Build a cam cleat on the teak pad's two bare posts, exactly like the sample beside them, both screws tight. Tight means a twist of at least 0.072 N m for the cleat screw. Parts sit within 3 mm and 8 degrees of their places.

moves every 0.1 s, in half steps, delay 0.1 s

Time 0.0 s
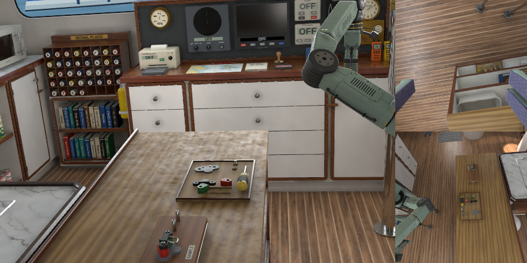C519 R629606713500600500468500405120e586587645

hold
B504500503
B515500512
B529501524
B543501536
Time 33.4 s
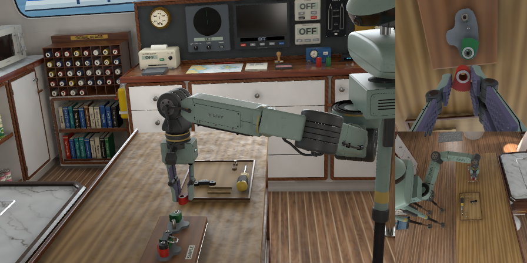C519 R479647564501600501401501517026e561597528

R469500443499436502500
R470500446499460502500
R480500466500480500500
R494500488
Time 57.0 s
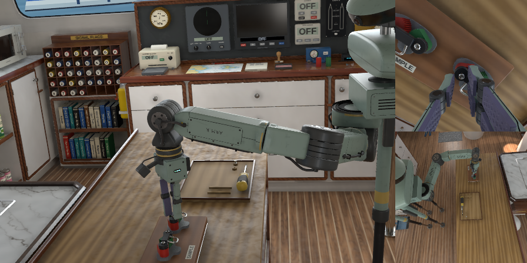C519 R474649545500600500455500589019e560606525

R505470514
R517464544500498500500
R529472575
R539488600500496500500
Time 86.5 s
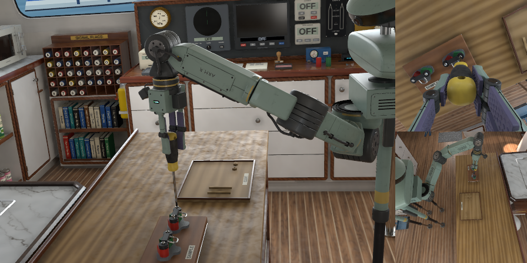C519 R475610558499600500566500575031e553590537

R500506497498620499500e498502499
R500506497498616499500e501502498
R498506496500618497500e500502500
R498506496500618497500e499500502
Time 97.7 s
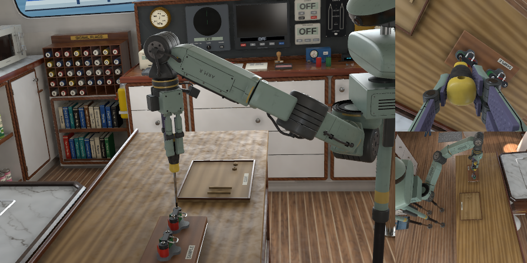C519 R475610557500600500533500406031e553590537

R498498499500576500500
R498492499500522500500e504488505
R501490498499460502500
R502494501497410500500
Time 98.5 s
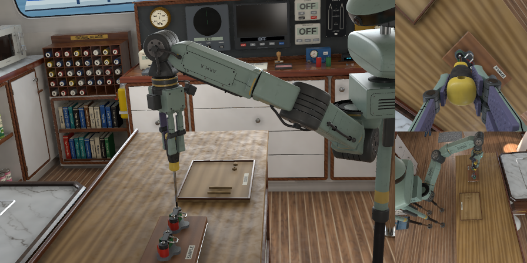C519 R475609557500600500568499427031e555585539

R502500501499382502500e509486504
R502498501499384502500
R500500503500382500500
R500498503500380500500e503492507
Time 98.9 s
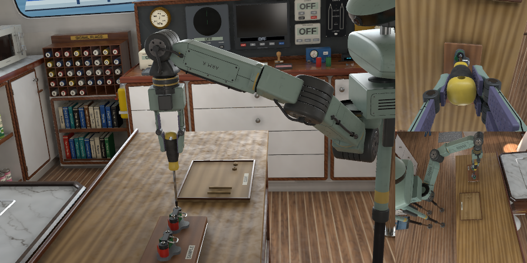C519 R475609557500600500600500504031e557582540

R499498504500382500500e499500502
R499500502500382500500e497502500
R499500502500382500500e497500500
R499500502499382502500e499500502
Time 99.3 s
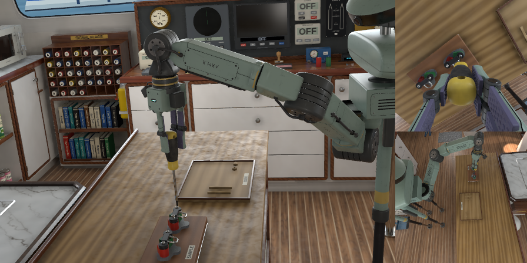C519 R475609558500600500562500579031e557581541

R497500500499384502500e499500502
R497500500500380500500e497500500
R497500500500380500500e497500500
R498500499500382500500e497500500
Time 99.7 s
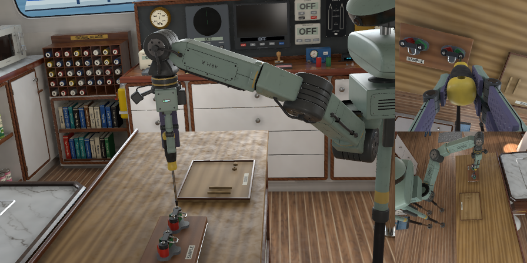C519 R475609558500600500482500598031e557581541

R498500499499380502500e499500502
R498498499500380500500e499500502
R498500499500382500500e499500502
R498502499500390500500e497500500
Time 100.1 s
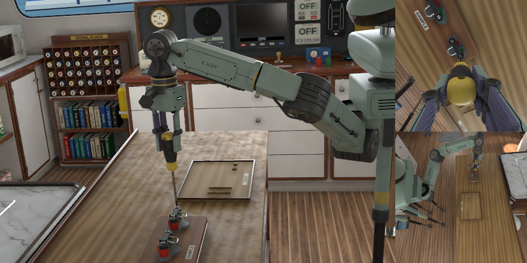C519 R474609558500600500414500551031e557581542

R500506497498428499500
R501512498500480500500
R502510501500542500500
R500506503500592500500
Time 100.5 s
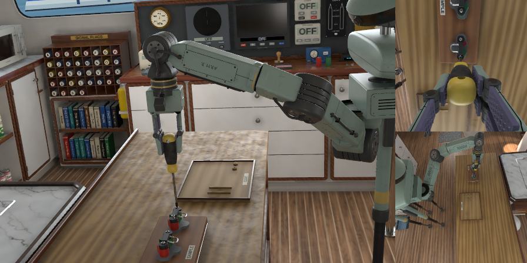C519 R474610558500600500401500516031e557581541

R500506503501616498500
R502506501501620498500
R503506500501620498500
R503506500501622498500
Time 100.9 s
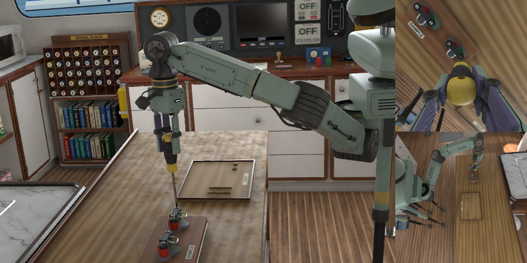C519 R475610558499600499442500582031e555585539

R501506498501622498500
R501506498501618498500
R501506498500618497500e492514497
R501506498500622497500
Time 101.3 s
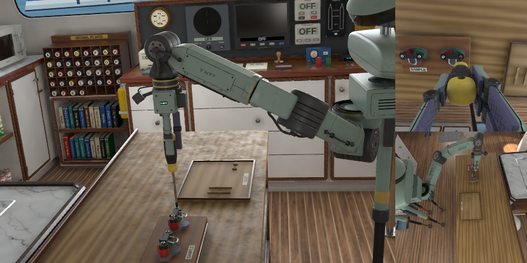C519 R475610558499600500523500597031e553589538

R501506498500624497500e498504499
R502506497500620497500e501500498
R502506497500620497500e501500498
R501506496500618497500e500502500
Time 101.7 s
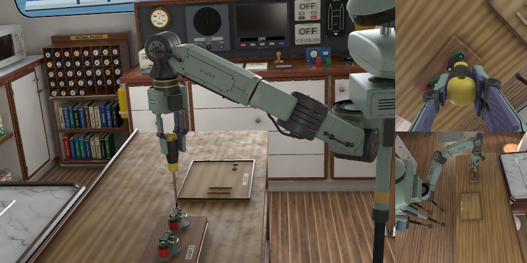C519 R475610558499600500589501545031e553590537

R500506497500620497500e500500500
R498506496500620497500e500502500
R498506496498620499500e497502500
R498506496498620499500e499502502
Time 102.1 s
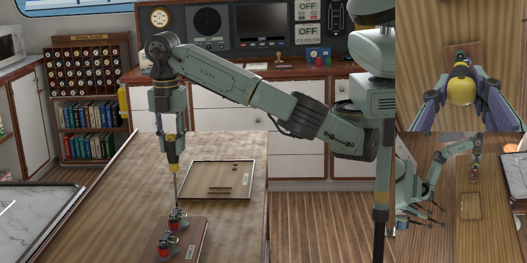C519 R475610557500600500593500462031e553590537

R497506498498622499500e499502502
R497506498498622499500e497500500
R497506498500618500500e498500499
R497506498500614500500
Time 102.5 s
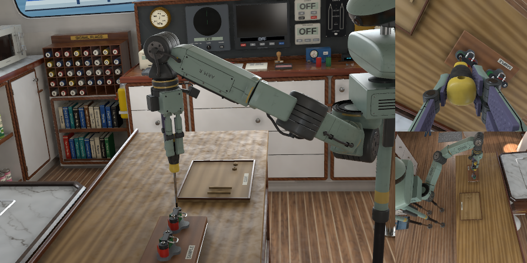C519 R475611557500600500532500405031e553590537

R498506499500574500500e501502498
hold
hold
R498506499498502499500
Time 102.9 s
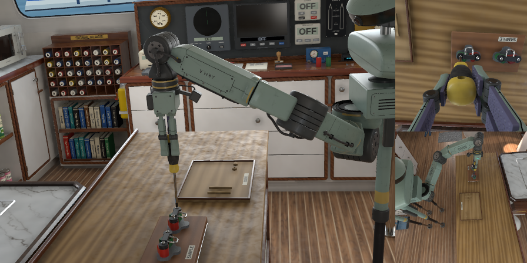C519 R475611557500600500490500400031e553590537

hold
hold
R498498499
R498492499500494500500
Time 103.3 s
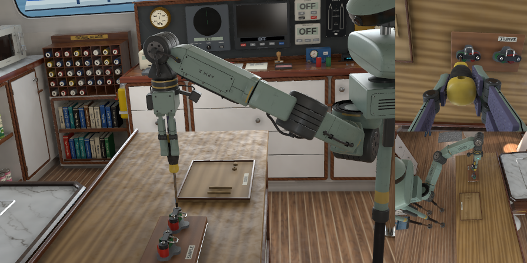C519 R475611557500600500490500401031e553590538

R500490500499454502500e508482506
R503494500497410500500e515474506
R504498501500386500500
R502500501500384500500
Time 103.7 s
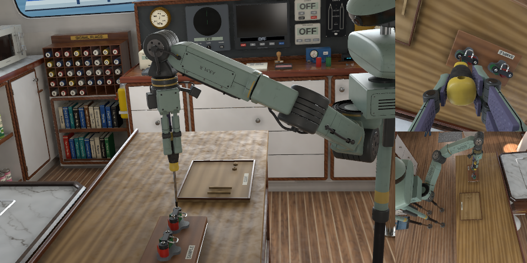C519 R475609557500600499532499405031e554587539

R502500501499380502500
R502498501499382502500
R503498502500382500500e508490503
R502498501500384500500
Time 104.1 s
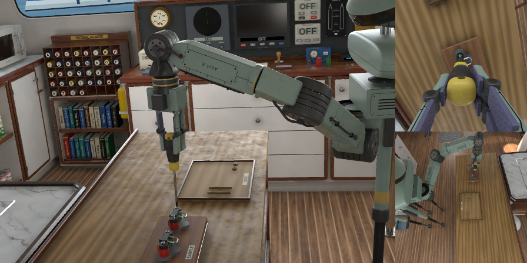C519 R475609557500600499593500462031e557583540

R500500503500382500500e502498501
R500500503499380502500e500502500
R498500503499382502500e498504499
R499500502499380502500e497502500
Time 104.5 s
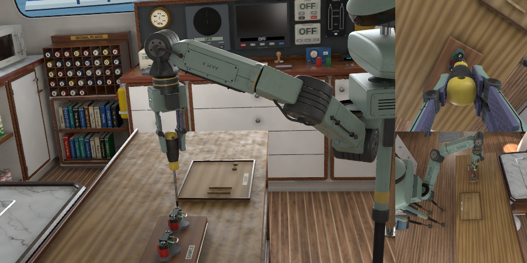C519 R475609558500600499589500546031e557582540

R499500502500384500500
R499500502500382500500e497502500
R497498500499382502500
R497500500499382502500e497504498
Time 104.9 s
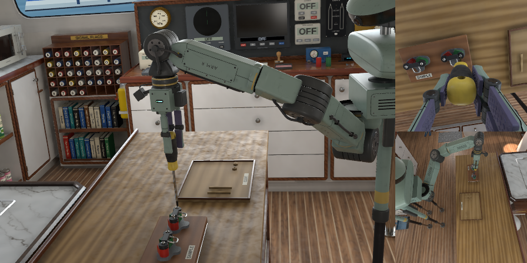C519 R475609558500600500524500597031e556582541

R498500499500382500500
R497500500500382500500e501494506
R498498499500382500500e503492507
R498498499499382502500e502496504
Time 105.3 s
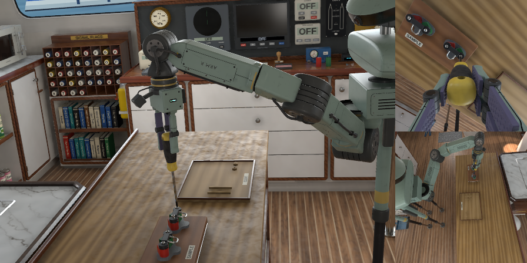C519 R474610558500600500442500582031e556581541

R500500497499382502500e502498501
R500502497500390500500e498502499
R500506500500428500500
R500512500500480500500e492520487
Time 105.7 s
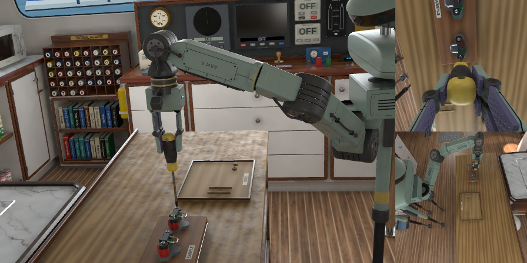C519 R474610558500600500401500516031e557581542

R500510500500542500500e486534482
R500506500501590498500
R500506503501616498500
R502506501501618498500e495514494
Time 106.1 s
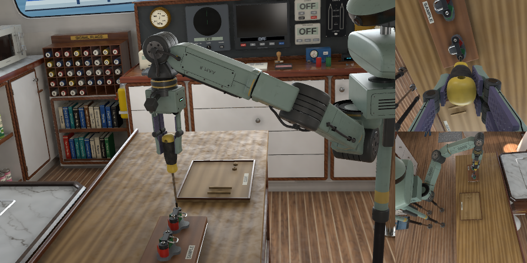C519 R474611558500600500414500550031e555586539

R502506501501622498500
R503506500501622498500
R503506500501620498500
R503506500501618498500e494514495
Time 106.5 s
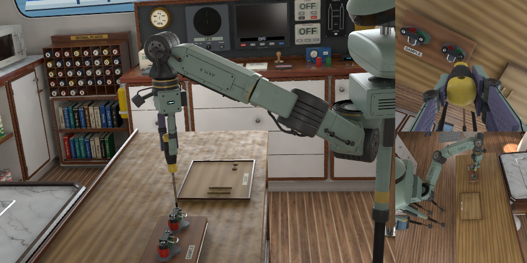C519 R475611558499600500482500598031e553589538

R503506500500620497500e498506499
R501506498500622497500e500502500
R501506498500620497500e498502499
R502506497500620497500e498502499
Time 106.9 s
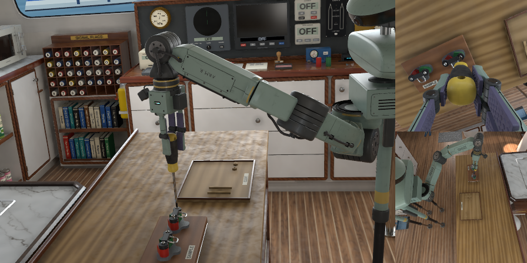C519 R475611558499600500563500578031e553590537

R501506496500620497500e500502500
R501506496500622497500e500500500
R500506497500622497500e499500502
R500506497498620499500e497500500
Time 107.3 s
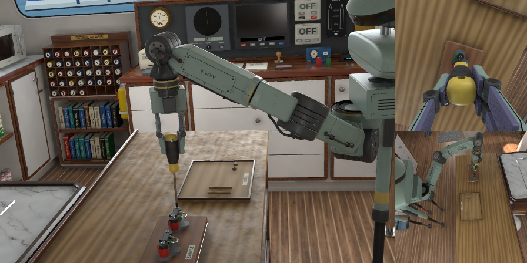C519 R475611558499600500600501504031e553591537

R498506496498620499500e497502500
R498506496498620499500e497500500
R497506498498618499500e499500502
R497506498498618499500e499500502
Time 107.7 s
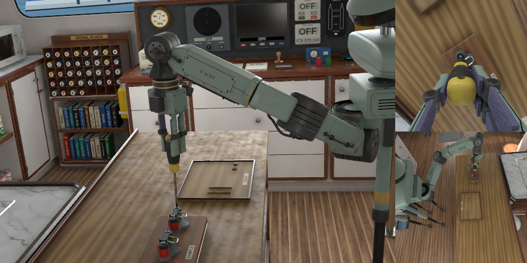C519 R475611557500600500568500427031e553591537

R497506498498620499500e497500500
R497504498500612500500e497500500
R498498499500574500500
R498492499498522499500e501488508
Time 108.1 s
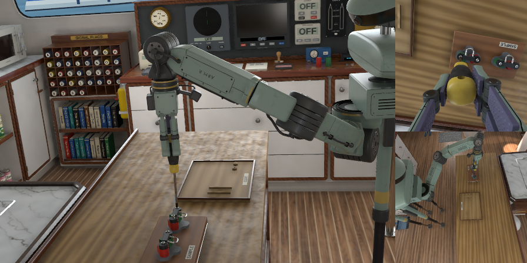C519 R475611557500600501495501400031e553591537

R500490500497460500500e509478509
R502494501497410500500
R504498501499388502500
R502500501499384502500e509488501
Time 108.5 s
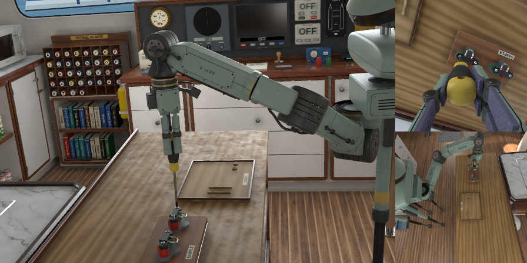C519 R475610557500600499532499405031e554587539

R502500501500380500500
R502500501502380501500
R502498501499382502500
R502498501499382502500
